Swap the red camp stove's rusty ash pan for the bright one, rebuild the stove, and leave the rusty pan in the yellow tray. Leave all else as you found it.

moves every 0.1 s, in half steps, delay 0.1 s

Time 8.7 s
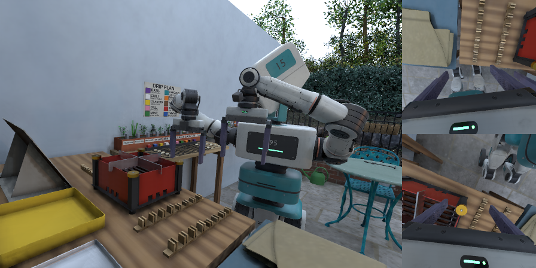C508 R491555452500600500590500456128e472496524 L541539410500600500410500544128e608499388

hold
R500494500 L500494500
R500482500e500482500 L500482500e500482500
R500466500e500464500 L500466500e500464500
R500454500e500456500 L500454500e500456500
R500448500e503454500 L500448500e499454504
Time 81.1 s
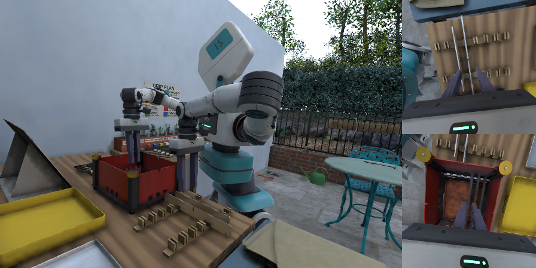C508 R439562441511599492438500421015e438490521 L497568409508599494436500423044e535488353

R500574500e492530497
R500562500e493528499
R500546500e496520499
R500532500500500500484e497512500
R500516500
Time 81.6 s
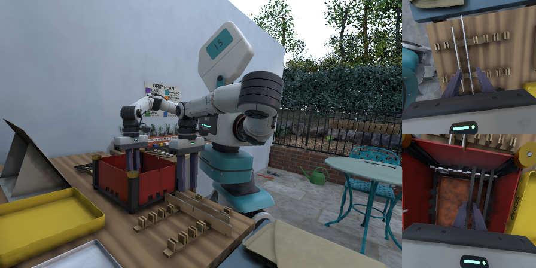C508 R439577441511599492438500421015e436496520 L497568409508599494436500423044e535488353

R500506500
R500500500
R500496500
R500482500
R500458500
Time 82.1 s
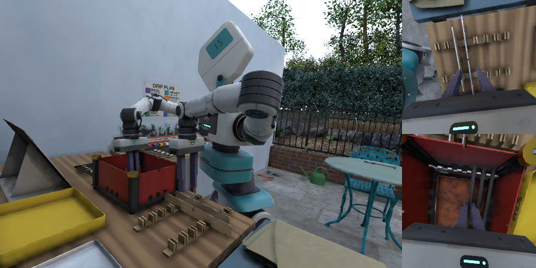C508 R440577441511599492439500421009e436496520 L497568409508599494436500423044e534488353

R500430500
R500406500
R499398501
R494406506500504500500
R483436517500516500500
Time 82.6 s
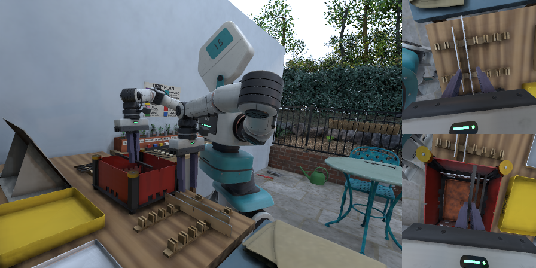C508 R439553441511599491437500422009e439486522 L497568409508599494436500423044e534488353

R469464531500528500500e504478535
R453482546500540500500e502484551
R441490557500550500500e499490559
R436492563500554500500e501494561
R434492564500556500500e504494558
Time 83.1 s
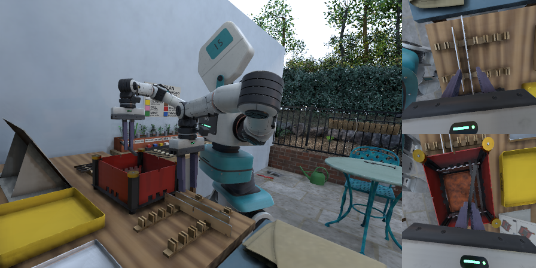C508 R428548453507599488415500448009e440483532 L497568409508600494436500423044e535488353

R436492563500556500500e505494554
R434492564500556500500e507494547
R433494566503556500500
R434496564503556500500
R436500563500556500500
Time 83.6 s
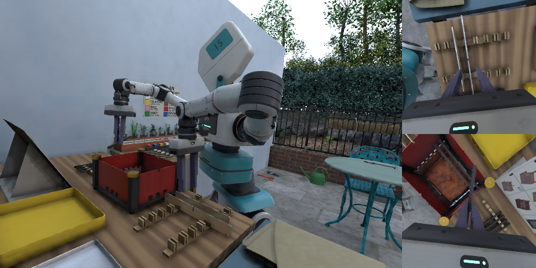C508 R408546472500599486400501505009e441482549 L497568409508599494436500423044e535488353

R437506562500554500500
R444526555501548501500
R451550548501540501500
R457580542501536501500
R463600539500534500500e493532515
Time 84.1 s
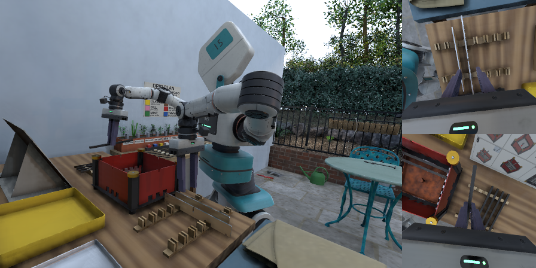C508 R393557487494599488412500547009e441487556 L497568409508600494436500423044e535488353

R466606536500530500500
R469600531500526500500
R480580520501516501500
R491556511500508503500
R497526503
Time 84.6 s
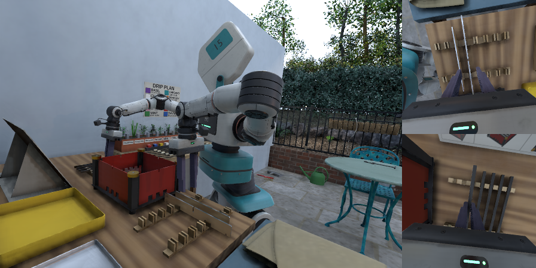C508 R386581494491599489423500564009e439496557 L497568409508599494436500423044e535488353

hold
hold
hold
hold
R501512499
R501526499
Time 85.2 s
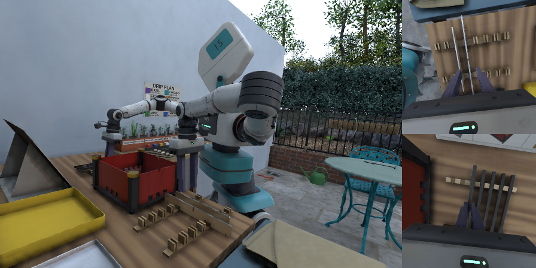C508 R386583494491599489423500564009e438497557 L497568409508599494436500423044e535488353

R501530501
R501522501
R503512500
hold
hold
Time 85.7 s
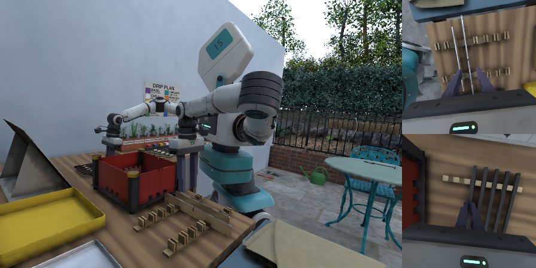C508 R386588494491599489423500564009e438499557 L497568409508599494436500423044e535488353

R503502497500500497514
R503502497500500497506
hold
hold
hold
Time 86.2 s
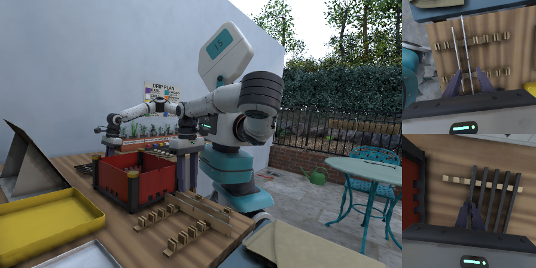C508 R386588494491599489423500564023e438499556 L497568409508599494436500423044e535488353

hold
R500496500
R500474500
R504446496500498500500
R517422480500484500500e510462502
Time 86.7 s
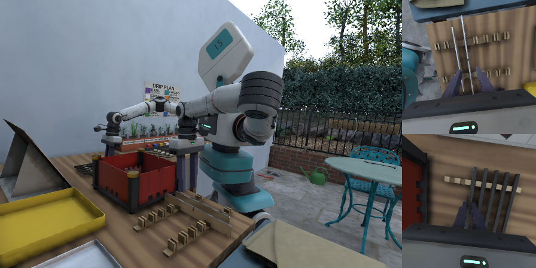C508 R387583493492599489423500563015e438497557 L497568409508599494436500423044e535488353

R531410464500470500500e510456493
R546406447500458500500
R552408438500452500500
R553412437500452500500
R552422441501454499500
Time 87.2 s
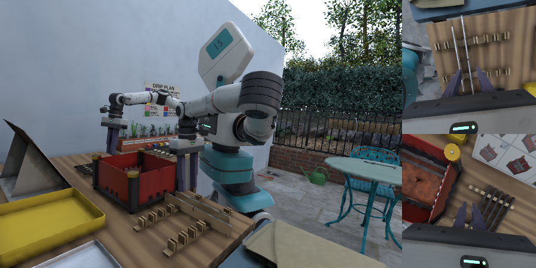C508 R399558479495599486405500530015e440486553 L497568409508599494436500423044e535488353

R543448450501460499500
R537476455499464499500
R544492448499458499500
R553498437500450500500
R560500430500444500500e496496445
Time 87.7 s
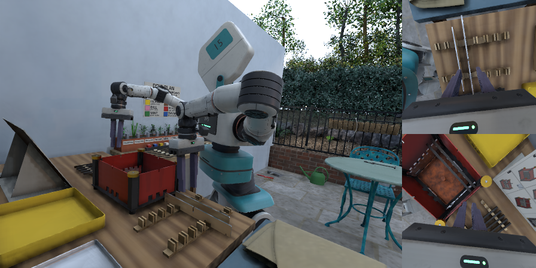C508 R411550464501599486401500488015e439484543 L497568409508599493436500423044e535488353

R563502427500442500500e498498441
R563504427500442500500e498504438
R563510427499442499500e498510432
R560512430499444499500e501512432
R556512434500446500500e505514434
